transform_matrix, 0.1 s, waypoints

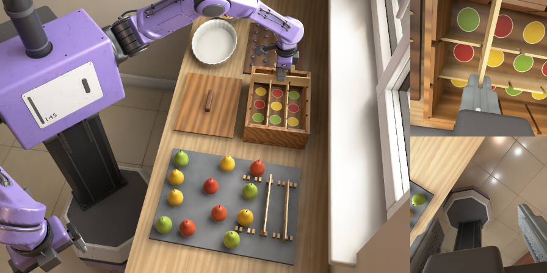R 553 -207 399, 0 0 -100, 0 -100 0, 94. L 304 675 135, 3 2 -100, 70 -71 0, 3. Base. Camera 929 -111 1205, -45 33 -83, 60 80 -1
right matrix: 1.000 0.000 0.000 0.553 0.000 -1.000 0.000 -0.207 0.000 0.000 -1.000 0.399; gripper: 0.094
left matrix: 0.713 0.701 0.029 0.304 0.700 -0.713 0.025 0.675 0.038 0.002 -0.999 0.135; gripper: 0.003
base: 0.000 0.000 0.000

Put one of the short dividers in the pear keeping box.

right matrix: 1.000 0.000 0.000 0.553 0.000 -1.000 0.000 -0.207 0.000 0.000 -1.000 0.400
left matrix: 0.714 0.700 0.004 0.305 0.700 -0.714 0.010 0.675 0.010 -0.004 -1.000 0.127; gripper: 0.000
base: 0.000 0.000 0.001
